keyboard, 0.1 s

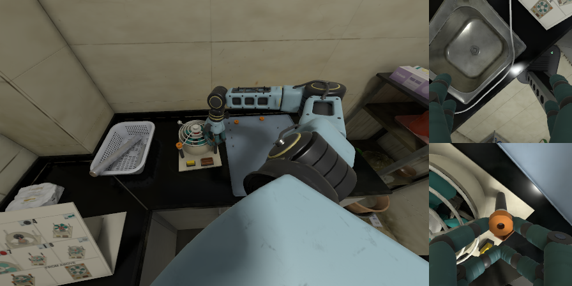R -8 523 425, -10 99 -11, 73 0 -68, 19, tips 18 -17 130, 19 18 131, -19 5 125, -19 -5 125. L -396 269 -247, 0 100 0, 67 0 74, 112, tips 19 66 131, 19 -66 131, -19 -66 131, -19 66 131. Base. Head -48 51. Camera 638, 0 78 62, 100 0 0

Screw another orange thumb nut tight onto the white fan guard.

R> a2 w2 e8 x15
